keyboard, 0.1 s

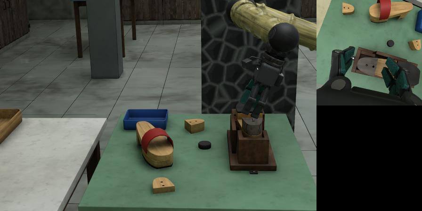R 261 515 1515, -39 92 6, 10 -3 99, 84. Camera 704, -1 31 95, 100 3 0

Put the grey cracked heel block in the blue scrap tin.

> f4
